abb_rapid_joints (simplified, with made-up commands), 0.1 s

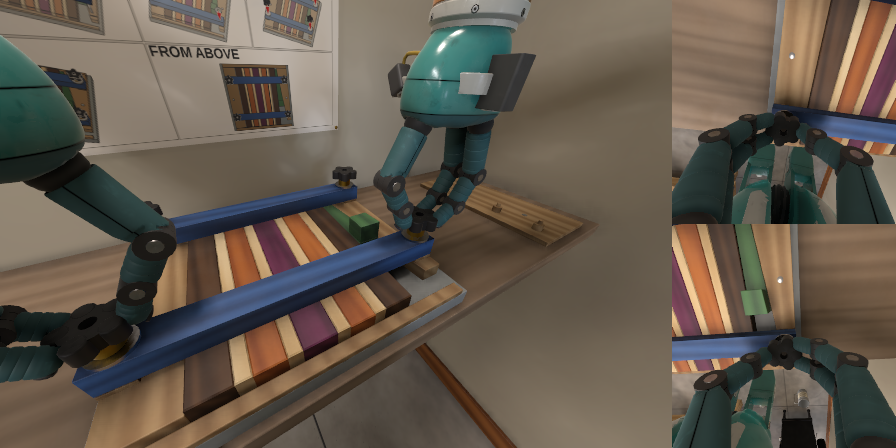R joints 65 66 -51 130 -96 94 -19, 348 -193 91, 1 4 -100, 8 -100 -4, 20, tips 0 -21 145, 12 16 145, -12 17 145. L joints 113 49 -102 128 -85 62 18, 319 74 90, 0 -1 -100, 19 -98 1, 21, tips 0 20 145, 12 -17 145, -12 -19 146. Torso joints 477. Base. Head -22 33. Camera 191 -33 211, 78 -31 -55, -37 -93 0
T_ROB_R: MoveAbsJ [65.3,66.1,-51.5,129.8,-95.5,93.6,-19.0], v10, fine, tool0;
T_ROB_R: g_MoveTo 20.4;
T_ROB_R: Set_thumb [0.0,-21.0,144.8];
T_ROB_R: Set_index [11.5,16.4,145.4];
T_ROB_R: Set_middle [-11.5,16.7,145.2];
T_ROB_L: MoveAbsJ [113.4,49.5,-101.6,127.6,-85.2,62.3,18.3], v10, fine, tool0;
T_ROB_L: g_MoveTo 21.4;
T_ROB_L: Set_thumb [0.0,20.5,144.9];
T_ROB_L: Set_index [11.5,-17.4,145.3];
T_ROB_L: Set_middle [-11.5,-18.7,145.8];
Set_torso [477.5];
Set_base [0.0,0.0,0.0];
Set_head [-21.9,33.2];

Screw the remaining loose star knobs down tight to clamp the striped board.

T_ROB_R: MoveAbsJ [64.4,65.5,-50.5,129.7,-96.1,94.4,9.0], v40, fine, tool0;
T_ROB_R: g_MoveTo 5.7;
T_ROB_R: Set_thumb [0.0,-7.5,139.8];
T_ROB_R: Set_index [11.5,9.4,143.4];
T_ROB_R: Set_middle [-11.5,10.2,143.2];
T_ROB_L: MoveAbsJ [112.4,49.9,-100.9,127.5,-85.3,63.2,-9.6], v40, fine, tool0;
T_ROB_L: g_MoveTo 6.6;
T_ROB_L: Set_thumb [0.0,6.7,139.9];
T_ROB_L: Set_index [11.5,-11.5,143.4];
T_ROB_L: Set_middle [-11.5,-11.3,143.8];
Set_base [0.0,0.1,0.0];
